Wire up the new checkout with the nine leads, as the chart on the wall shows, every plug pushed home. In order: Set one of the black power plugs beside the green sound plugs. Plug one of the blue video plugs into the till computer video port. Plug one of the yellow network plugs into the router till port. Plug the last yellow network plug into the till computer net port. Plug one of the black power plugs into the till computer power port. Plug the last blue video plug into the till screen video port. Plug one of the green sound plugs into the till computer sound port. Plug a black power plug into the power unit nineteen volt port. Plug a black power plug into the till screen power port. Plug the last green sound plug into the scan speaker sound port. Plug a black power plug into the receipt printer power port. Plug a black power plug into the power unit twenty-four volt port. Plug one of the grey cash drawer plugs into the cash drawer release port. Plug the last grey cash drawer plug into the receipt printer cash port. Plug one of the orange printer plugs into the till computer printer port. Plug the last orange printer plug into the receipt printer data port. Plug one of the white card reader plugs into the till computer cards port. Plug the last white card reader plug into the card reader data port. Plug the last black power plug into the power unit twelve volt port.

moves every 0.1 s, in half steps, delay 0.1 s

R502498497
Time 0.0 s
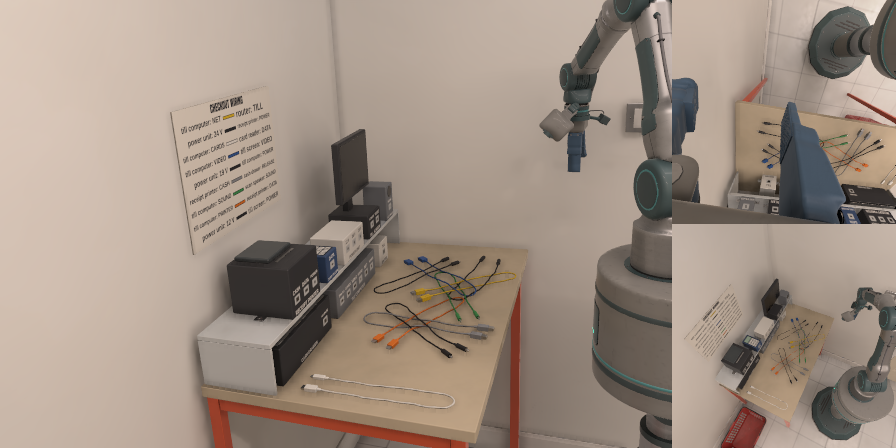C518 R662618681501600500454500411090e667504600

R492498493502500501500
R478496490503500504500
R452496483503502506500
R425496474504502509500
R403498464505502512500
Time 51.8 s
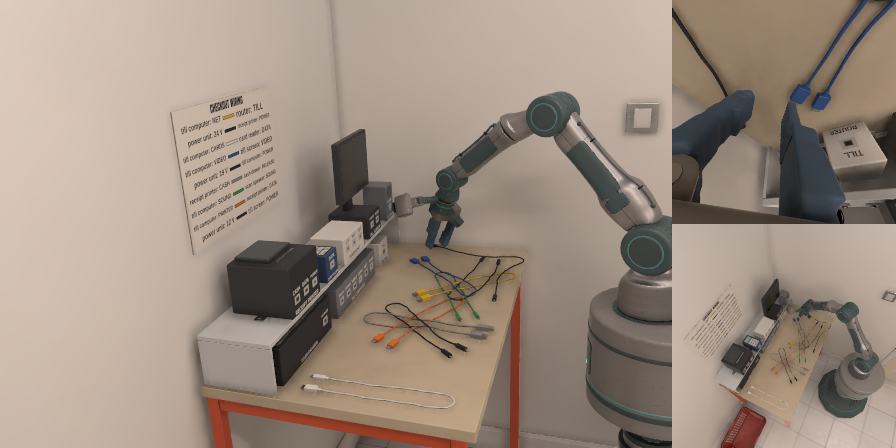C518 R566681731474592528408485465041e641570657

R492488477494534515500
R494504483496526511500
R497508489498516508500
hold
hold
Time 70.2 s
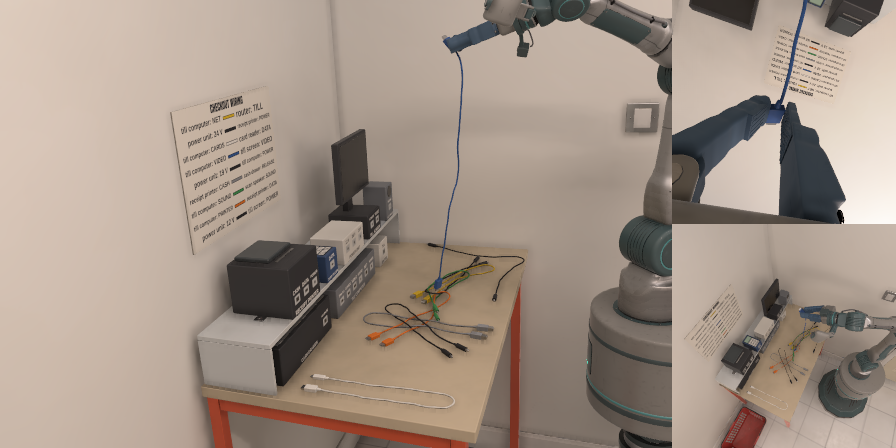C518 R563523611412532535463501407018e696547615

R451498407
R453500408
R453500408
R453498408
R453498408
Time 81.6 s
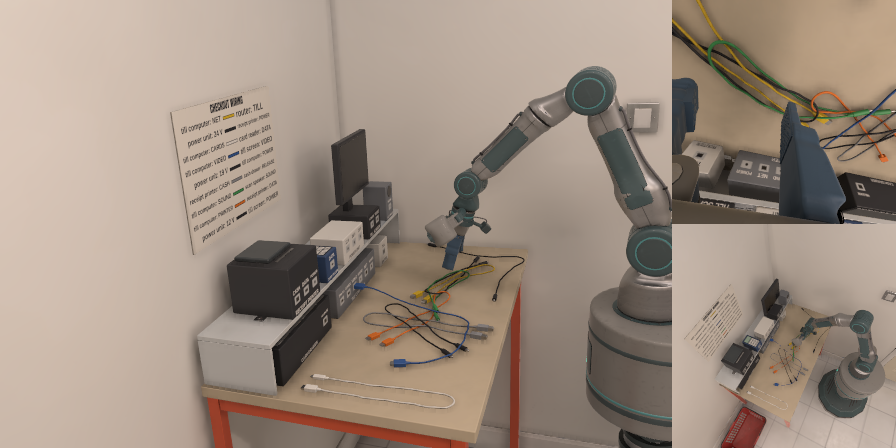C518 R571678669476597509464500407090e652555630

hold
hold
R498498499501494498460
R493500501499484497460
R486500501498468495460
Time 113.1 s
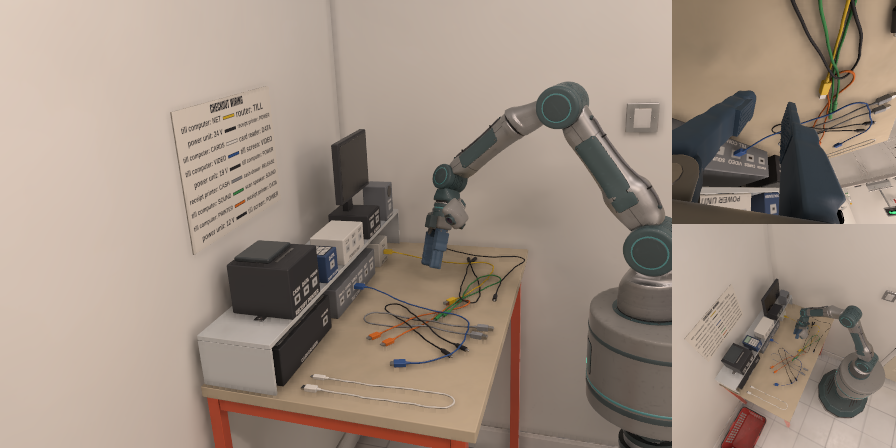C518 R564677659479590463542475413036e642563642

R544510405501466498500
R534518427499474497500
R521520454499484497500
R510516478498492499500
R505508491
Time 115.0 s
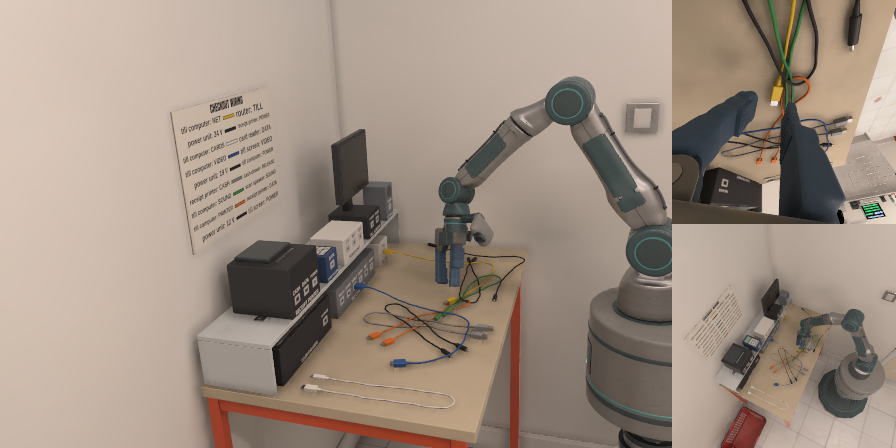C518 R570683647490595470557480420015e642561634

R493522508544490488500
R493520508543492489500
R496520507532496492500
R498518503519498495500
R501520503
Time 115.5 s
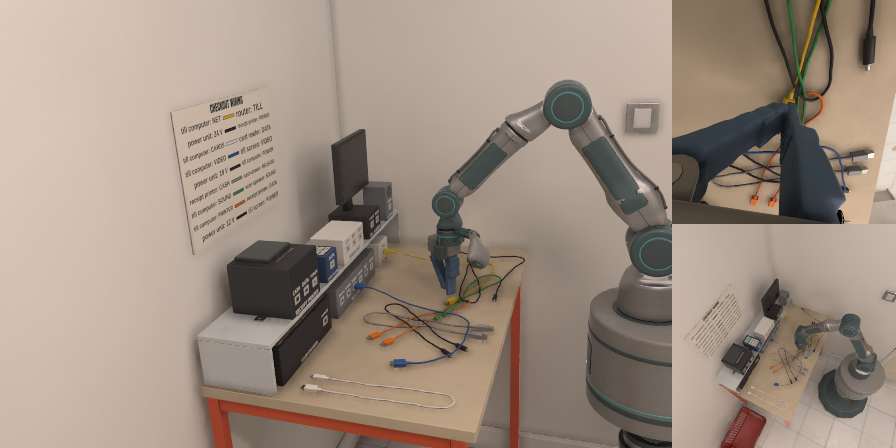C518 R568690648500600500561500421000e637562628

R502518501
R504512500
R503506499
hold
hold
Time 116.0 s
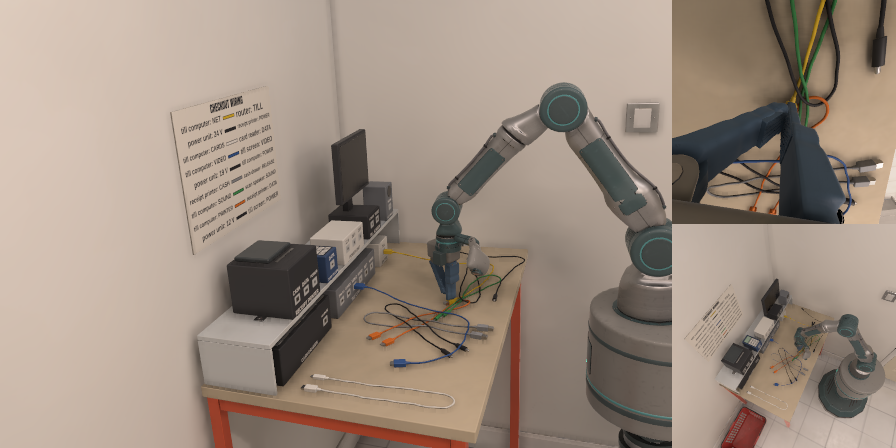C518 R568692649500600500561500421000e635563628

hold
R503504499500502500500
R501504498500504500500
R493504496500514500500
R485504494500526500500
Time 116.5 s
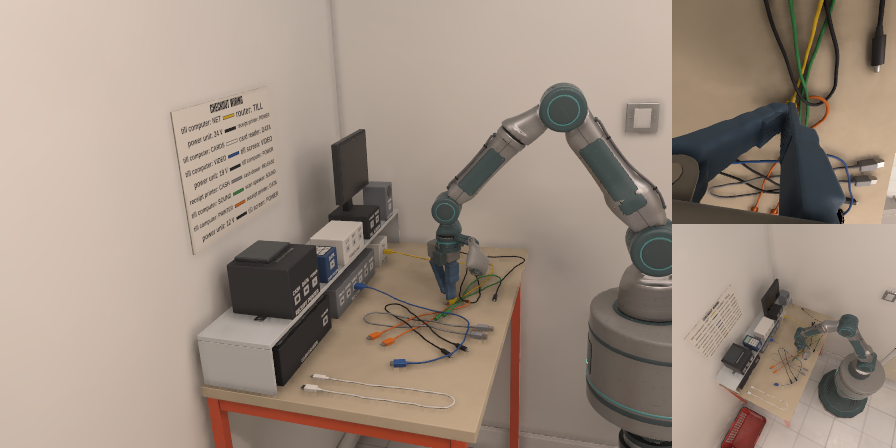C518 R568692648501600500558500418000e635564628

R474506493500536500500
R471506495500544500500
R469506499500548500500
R469506503501548503500
R467506507501546503500
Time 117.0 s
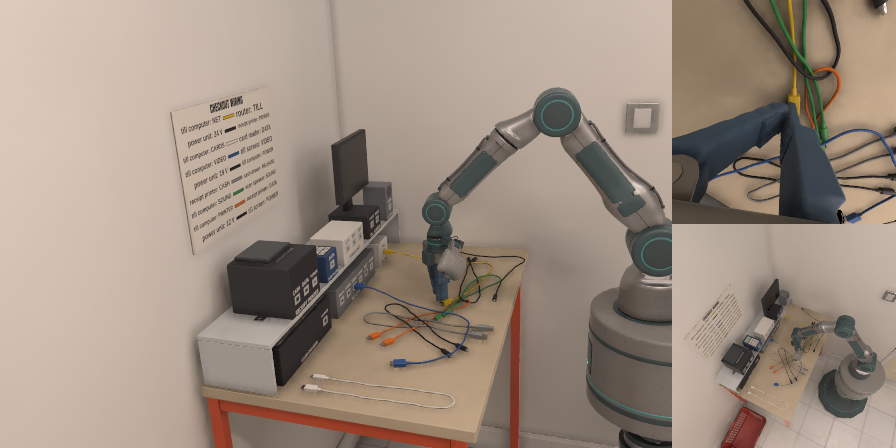C518 R561692648501600501523500403000e630567628

R466506508499544502500
R467502514499540502500
R469500519501536503500
R469494524501530503500
R468496528499524502500
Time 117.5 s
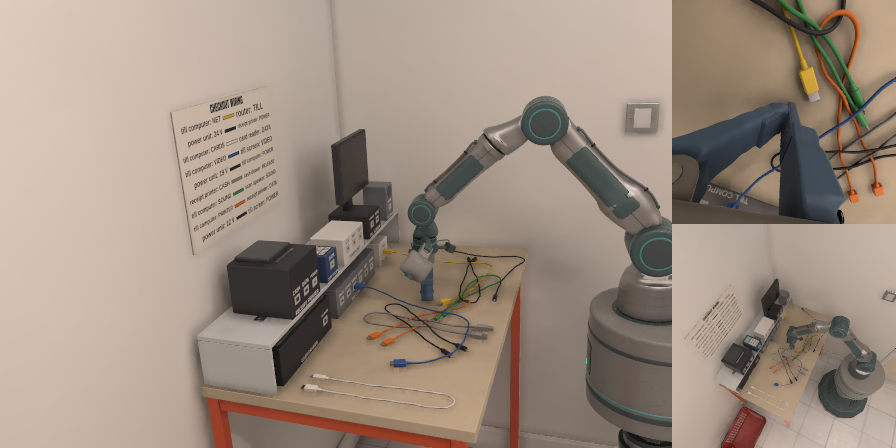C518 R551693652501600500488500401000e625572630

R471496527500516500500
R478498522
R486498513502502501500
hold
hold
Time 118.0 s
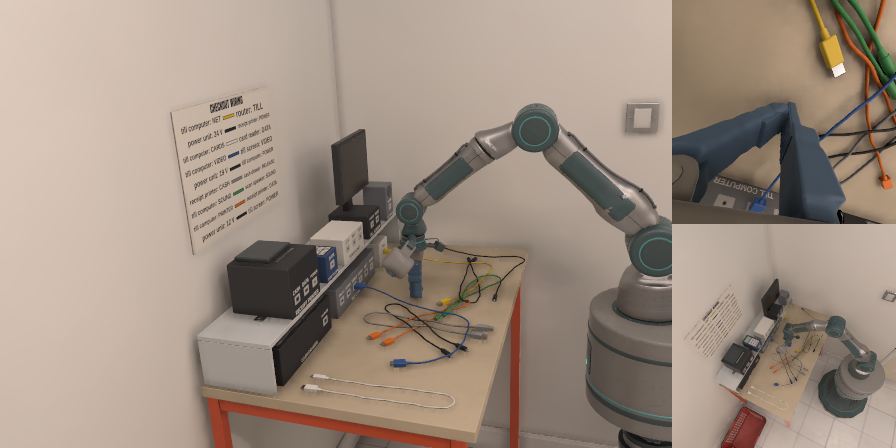C518 R546693657501600500480501402000e621575633

R502496501
hold
hold
R503490499
R504480497499498502535
R510464494497492505500
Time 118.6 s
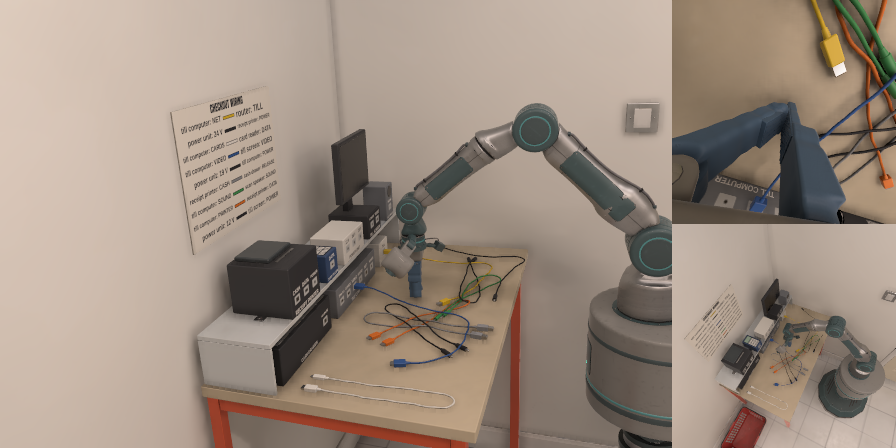C518 R546692657501600501481501402000e622574633

R518454492495482509500
R530456487491470516500
R537466482488458518500
R545474477482452520500
R547478473479450521500
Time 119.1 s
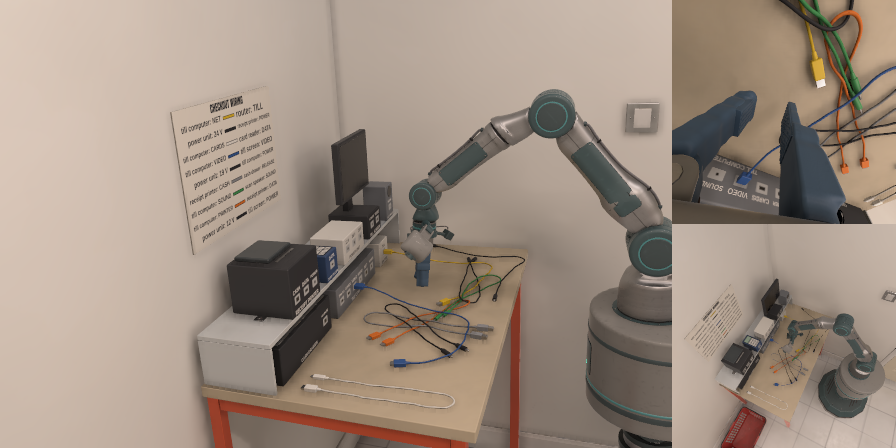C518 R552683654490599492507493400035e635564632

R550478473476450519500
R550478473476450514500
R545490477478456511500
R537502479480464507500
R527512485485476506500
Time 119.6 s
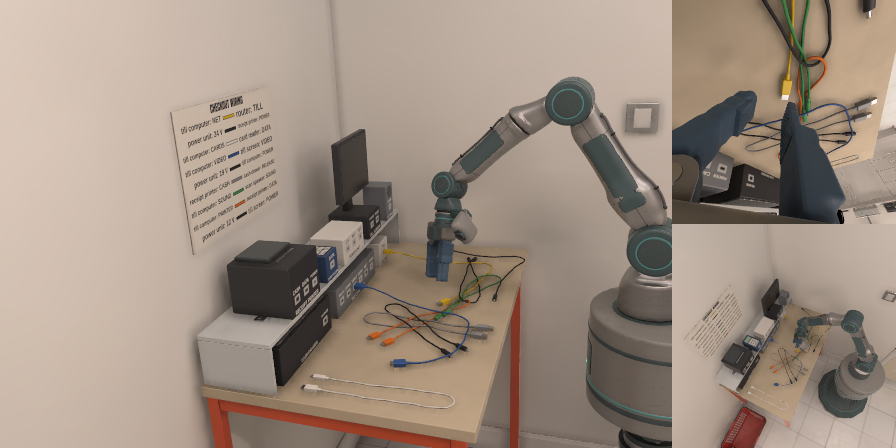C518 R564679647484593467549478415035e642561635

R517514491492486502500
R509508496
hold
R501498498500500500500
R501498498
hold
R502500501500500500482
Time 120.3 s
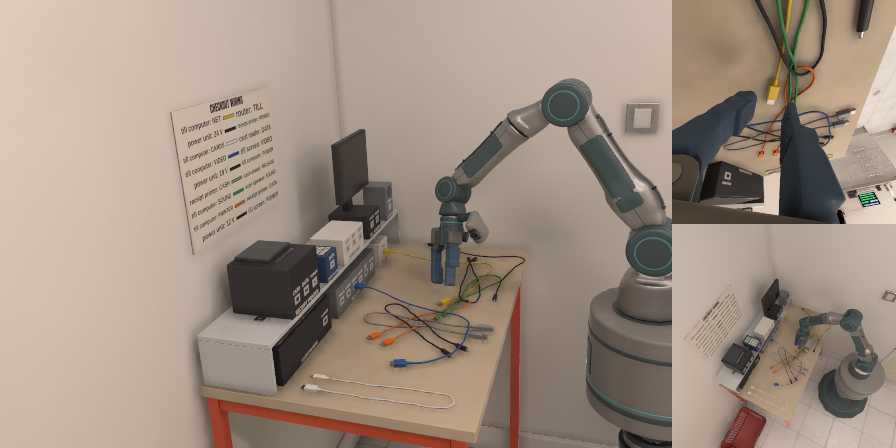C518 R567682645486591460557474422035e641562637

R503506499
R501516498
R501530498
R502540497500502500500
R502540497
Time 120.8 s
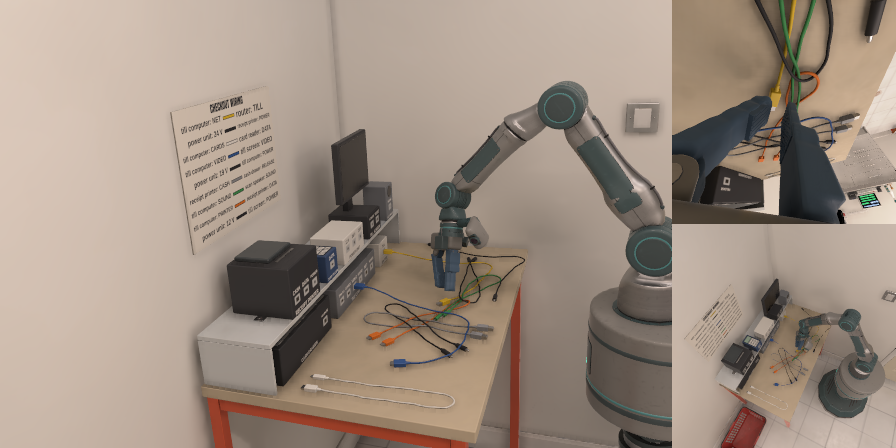C518 R567689645486591460556474421017e638564638

R502532497
R500522500
R502516501
R502510501
R503504499
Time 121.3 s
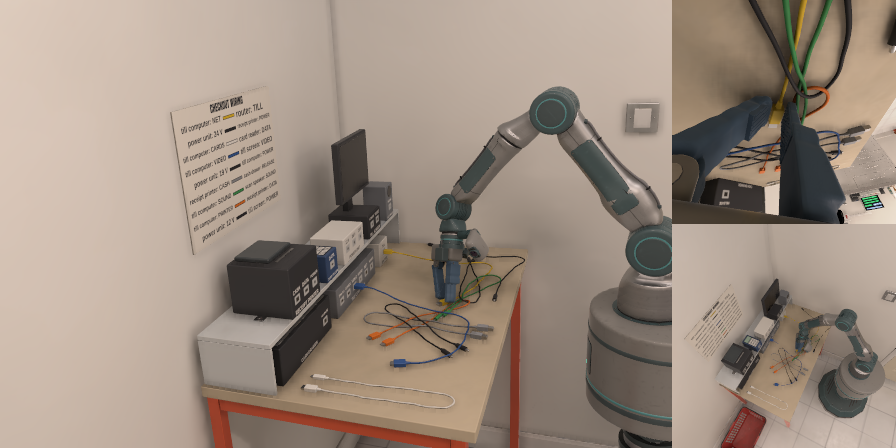C518 R567694645486591460556474421017e634567640

hold
hold
R503502499500500500483
hold
hold
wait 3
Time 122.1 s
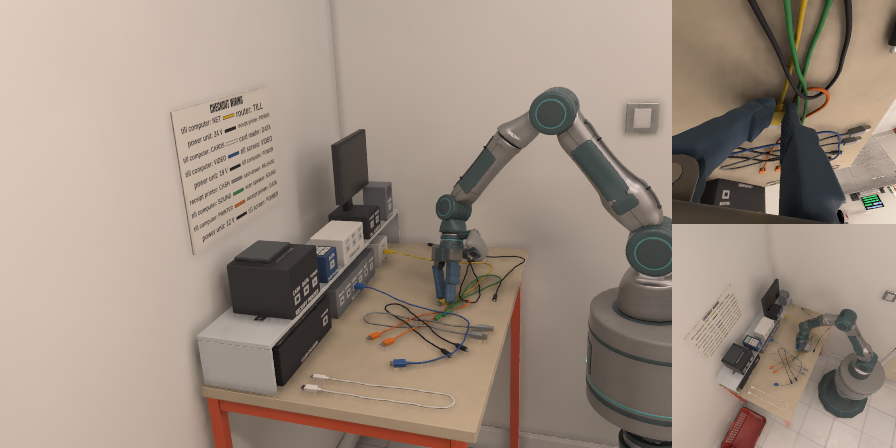C518 R567694645486591460556474421013e634567640

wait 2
R499498497
R497492498
R487484499502508501500
R476478503502520501500
R462480511500536500500
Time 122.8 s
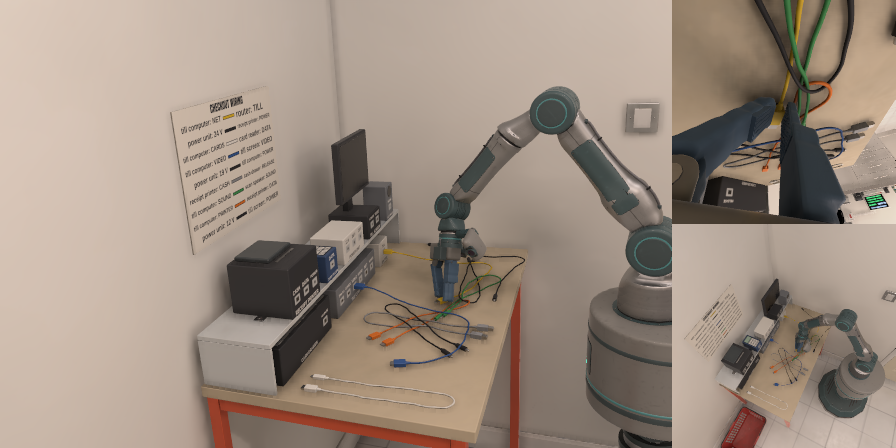C518 R563691645482591462548474416013e635566639

R447484521499550502500
R435484535499562502500
R427476553499568502500
R402462601497576501500
R382454647495582502500
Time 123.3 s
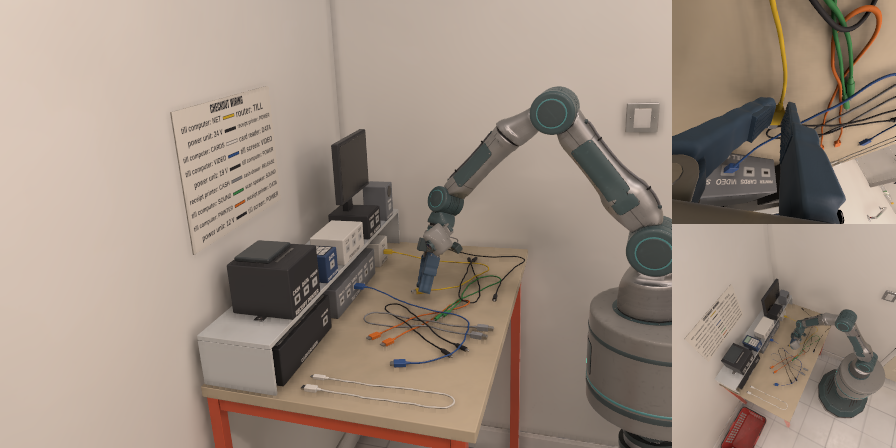C518 R545686658466591475499473404012e633568640

R391472643494566503500
R420494607498544503500
R456508558503522504500
R483508523503510504500
R496506503
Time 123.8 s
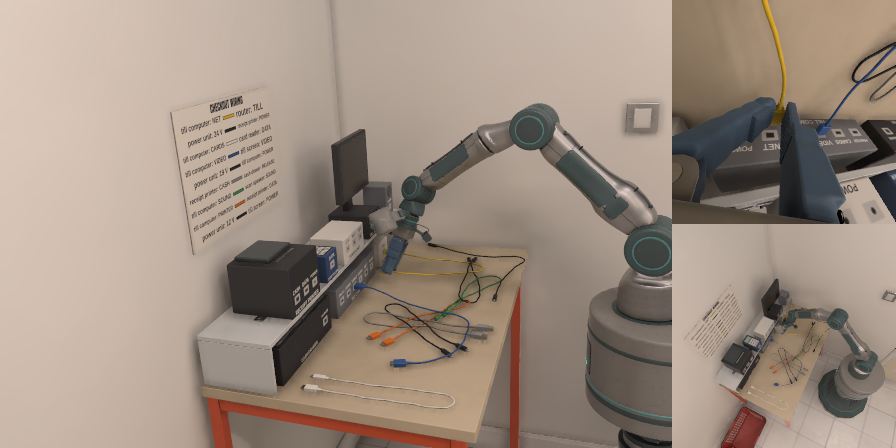C518 R527685682458590486465470411012e625578649

hold
hold
R503498499
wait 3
R497498501
R490498501
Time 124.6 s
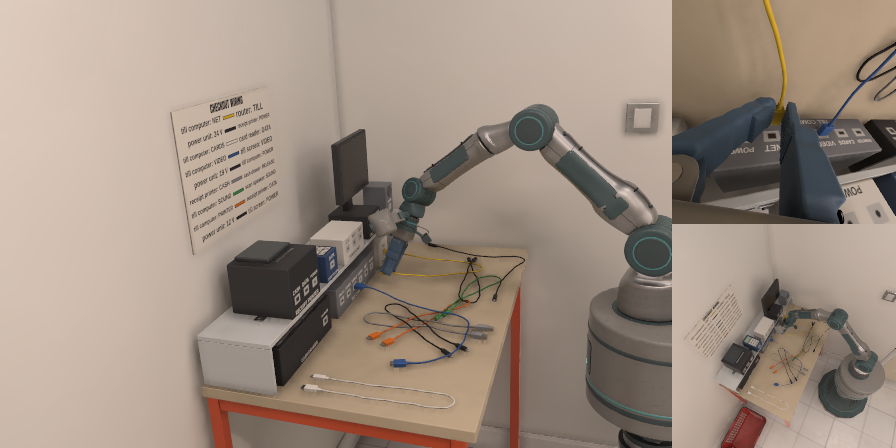C518 R527685682457589487465470411012e625578649

R480498503502498501500
R474496506501498503500
R475498504
R480500503501500503500
R486500501
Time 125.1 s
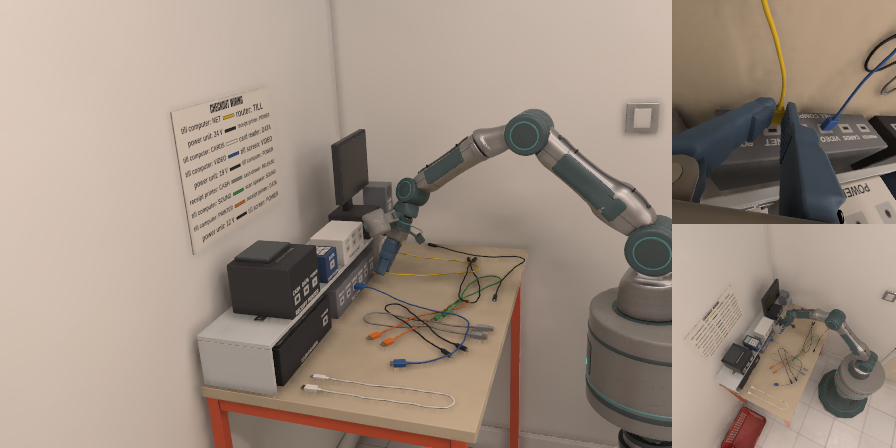C518 R521685683457589486466470411012e621582650

R493500501
R496500500
R496498500
hold
R497498501
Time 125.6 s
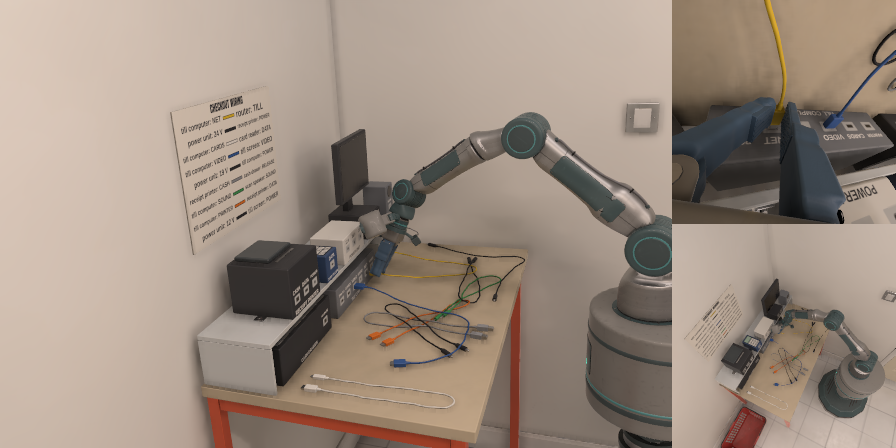C518 R519686684456589487466470411012e620583650

hold
hold
hold
R497498501
R495498502
R491498504
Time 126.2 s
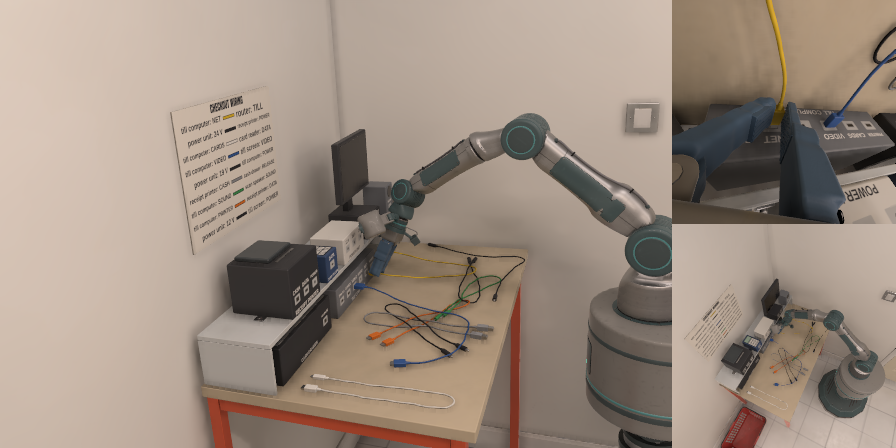C518 R518686684456589487466470411012e620584651

R485498506
R485498506
R484498505
R485498506
hold
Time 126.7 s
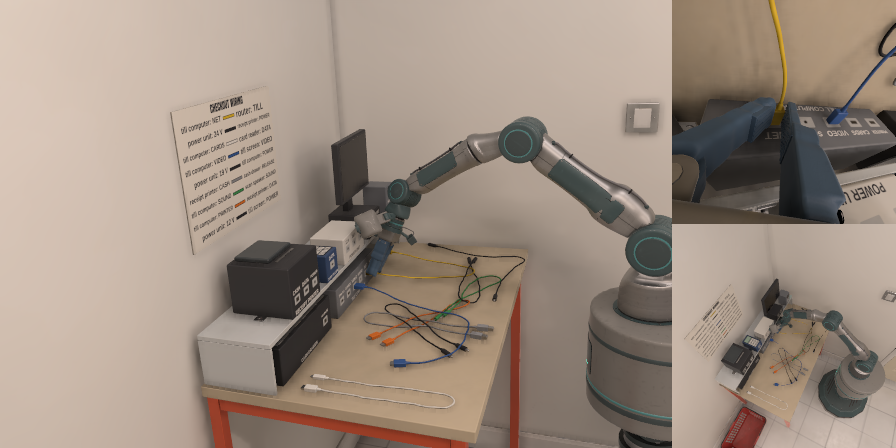C518 R516686684457589486466470411012e618586651

R494498503
R497498501
hold
hold
R500498500
R504498497
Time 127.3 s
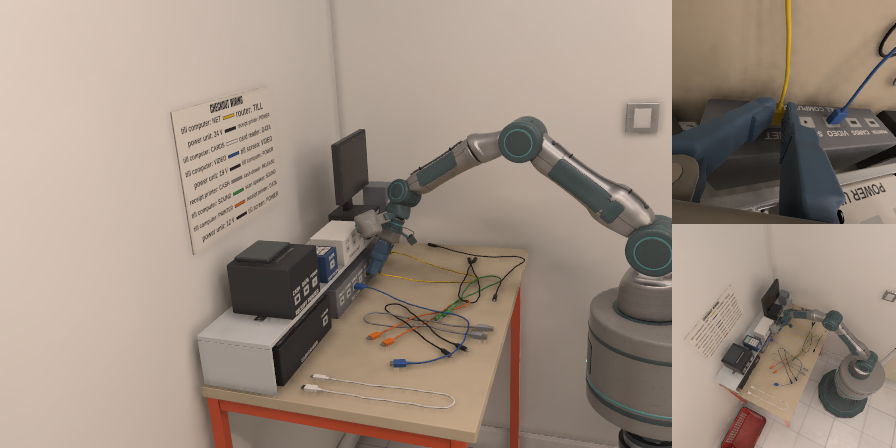C518 R516686684457589486466470411012e619586651

hold
hold
hold
R505498498500500500510
R505498498500500500509
hold
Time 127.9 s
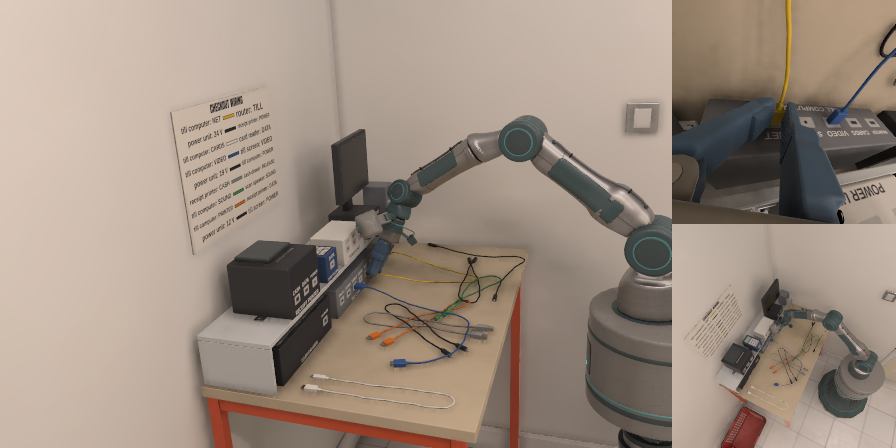C518 R517686684456589487467470411016e619585651

R503496499
R504488500
R509472500
R517462503498502499512
R524464506498506499500
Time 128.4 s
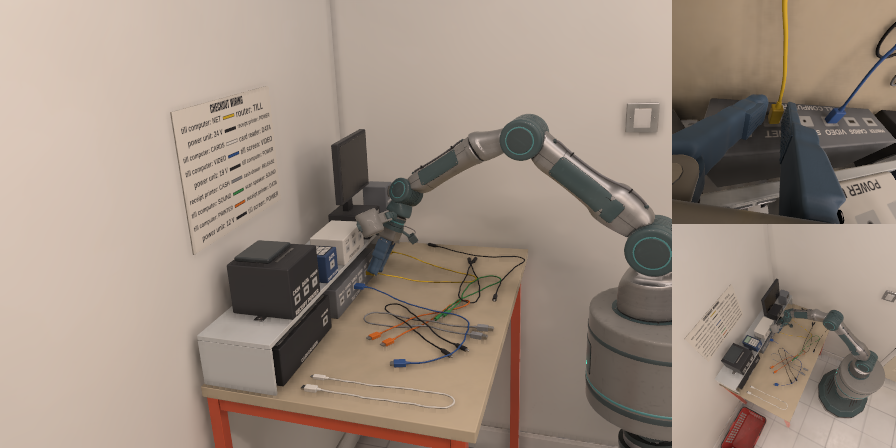C518 R518682685456589487466470411022e621582650

R536478513497514496500
R550488521496526495500
R570494530494540494500
R585496536492550493500
R595496539490556494500
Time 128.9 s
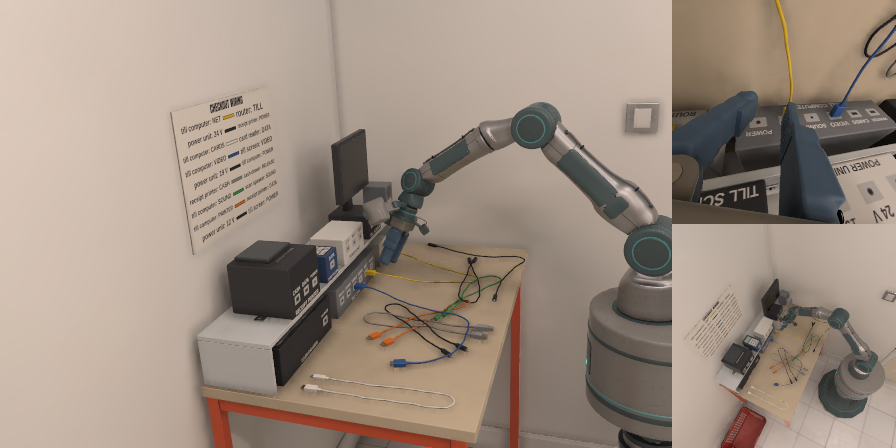C518 R531679690457590493446468422034e631573649

R598498541488558493500
R598496541487558495500
R597496540488558498500
R597496540488558498500
R597498540488558498500
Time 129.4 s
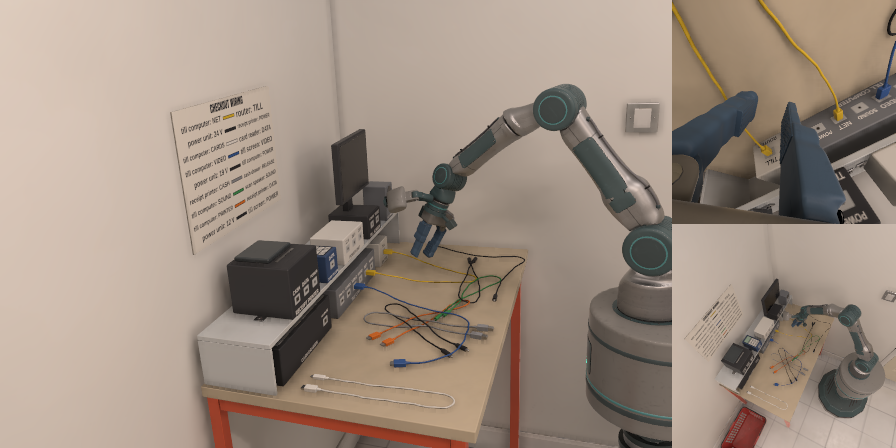C518 R556678701459591505414463465034e645564648

R597498540488556500500
R597498540489556503500
R599496539489556503500
R597496540488558505500
R591502539490554506500
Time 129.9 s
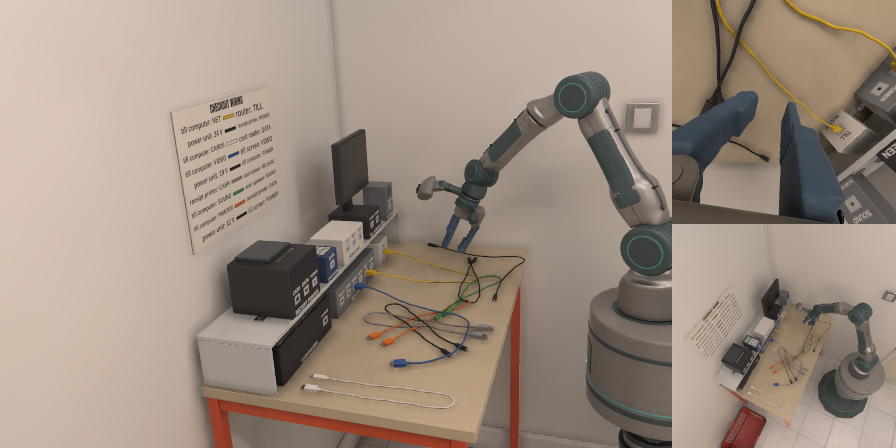C518 R581678711461591515410459516034e657558647

R580512533493546505500
R560520524496534503500
R538522514499522502500
R519516506500512500500
R509508500
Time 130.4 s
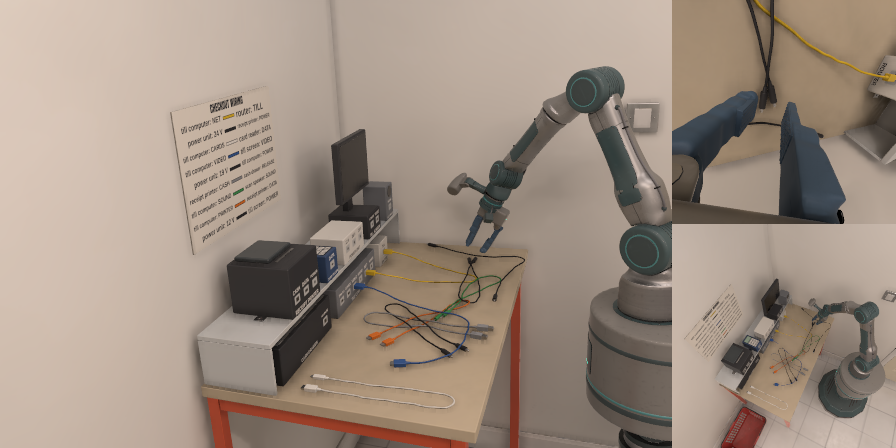C518 R597682718463590522423457546034e661558649

hold
hold
hold
hold
hold
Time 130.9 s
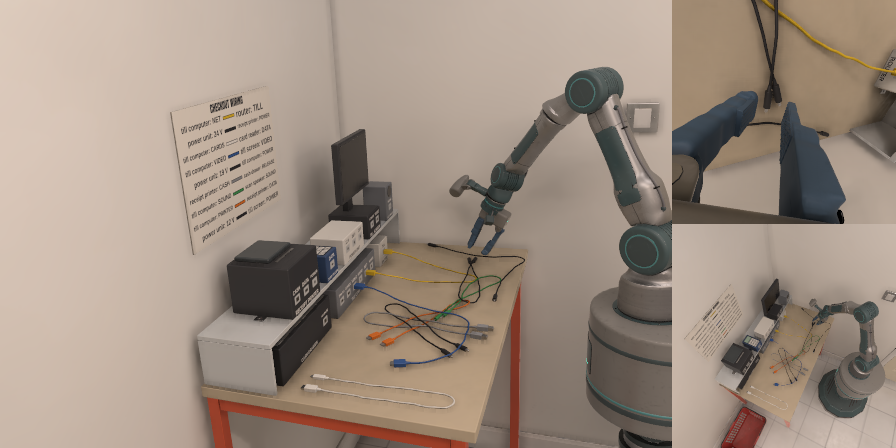C518 R597683718464590523423457547034e661558649

R499496497
hold
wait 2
R504506500500496500479
R507518504500494500500
R510532510500490500500
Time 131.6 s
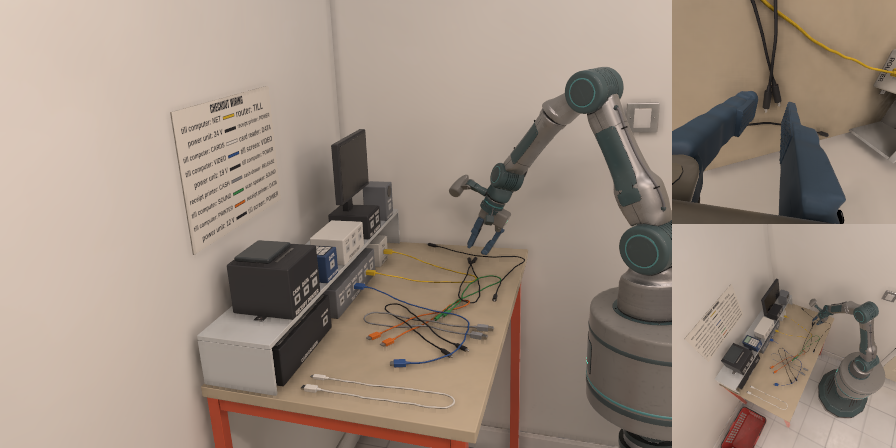C518 R598685719463590522422457545034e661559650

R511538513500488500500
R510536508500490500500
R505526503502494501500
R503518499
R502514497
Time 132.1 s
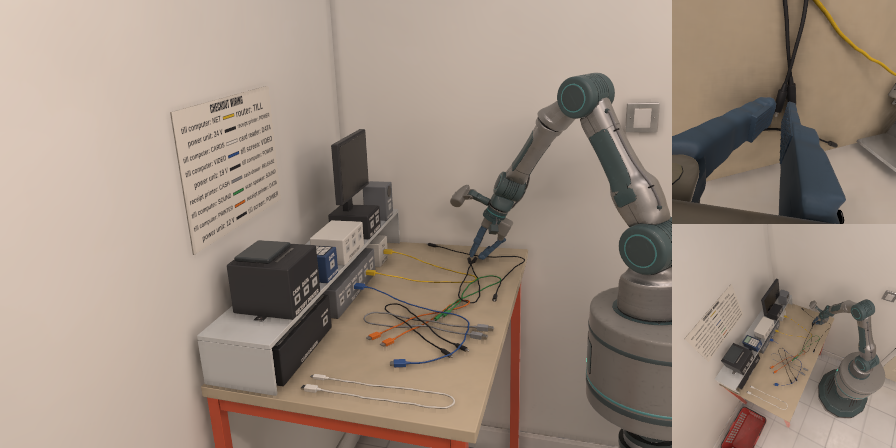C518 R599693721461590519419457539013e658562657

R500510496
R500508496500500500500
R499508490
R497508485
R497508477
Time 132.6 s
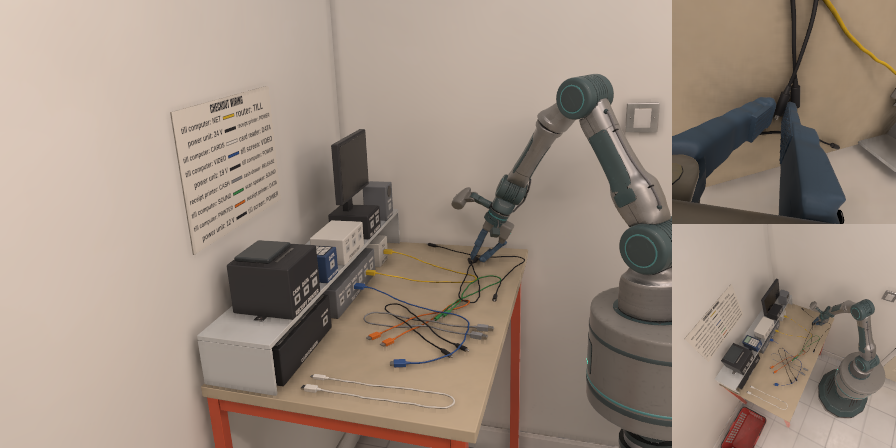C518 R600694720461590519419456539013e658563657

R498504478
R499504481
R499504486
R499506490
R498508492
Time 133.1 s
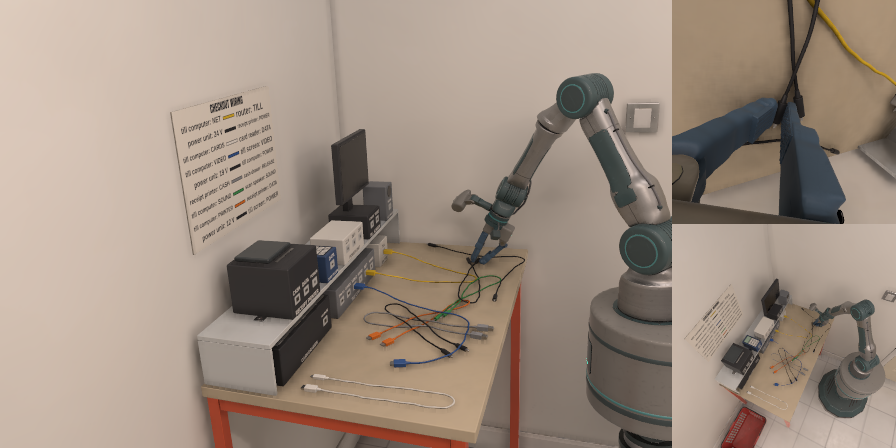C518 R600695717461590519419457539011e658562656

hold
hold
R497508494
R497508494499500502497
hold
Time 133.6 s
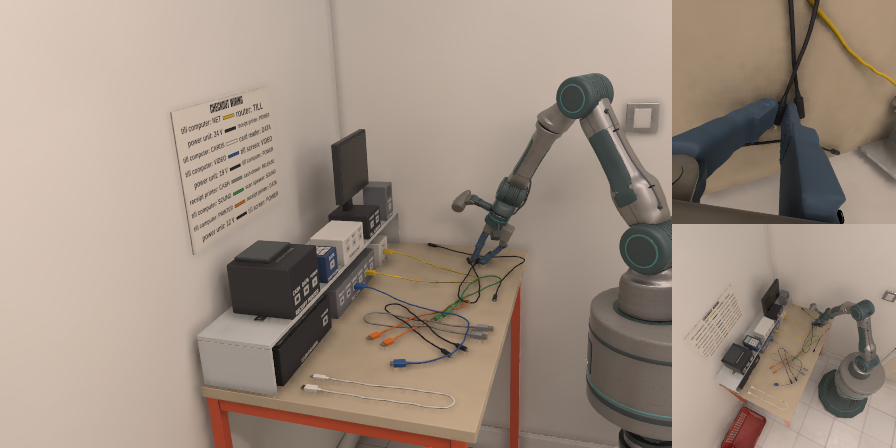C518 R600695717462590519418457539010e658562656

R497508494499500502495
hold
hold
hold
hold
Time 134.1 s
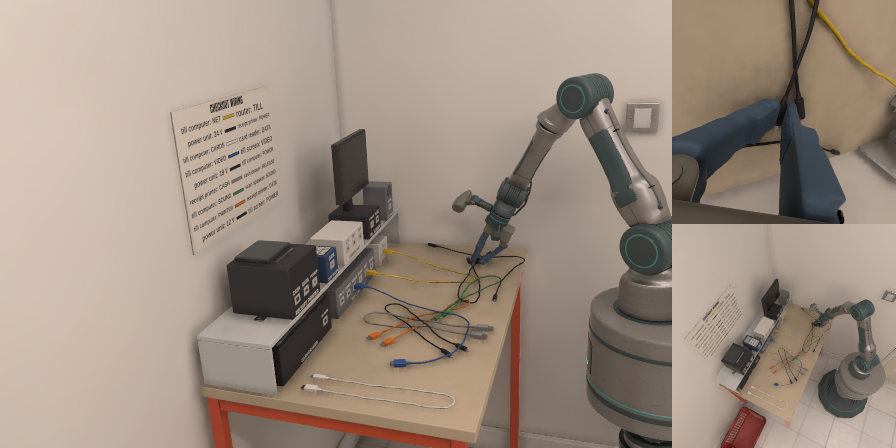C518 R600695717461590519419456539008e658562656

R498504495
R498500495499500497500
R497488494497498496500
R498468492498496495500
R501440489499490493500
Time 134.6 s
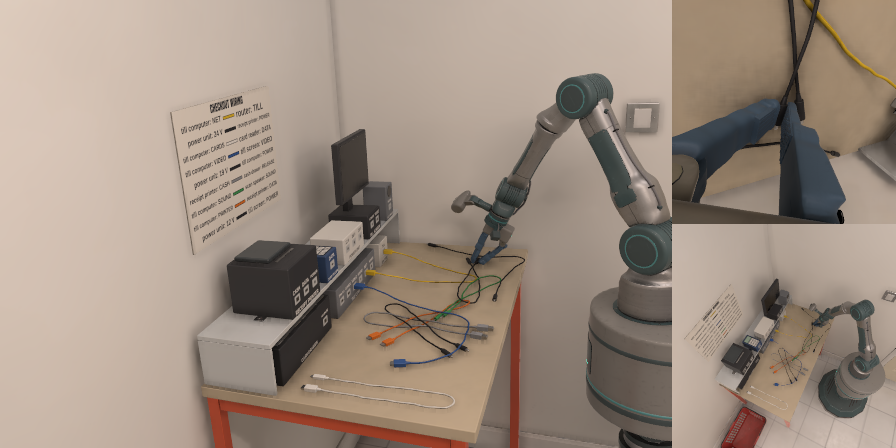C518 R599693716463591517417459538008e658561654

R502418485502484488500
R497406476504478484500
R491400470507472483500
R490400465511468483500
R489400462515466485500
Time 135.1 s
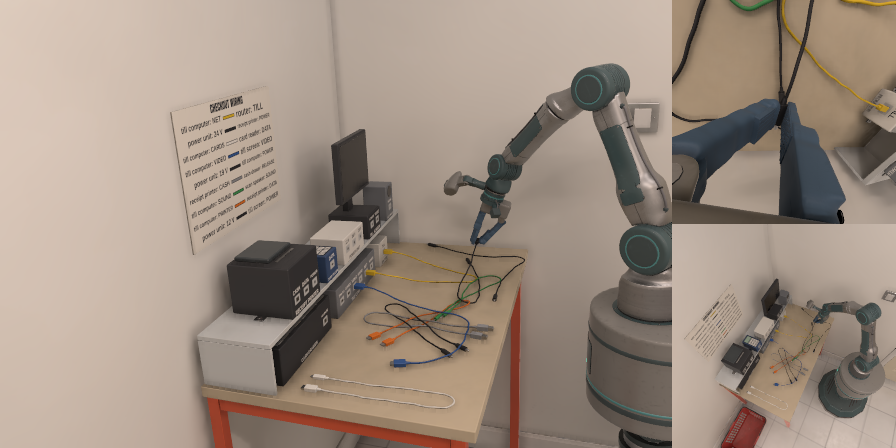C518 R598672711471594515407468520008e665554640

R488400456516466488500
R487402454516468488500
R486404451517468491500
R484406450517468494500
R486406447519466495500
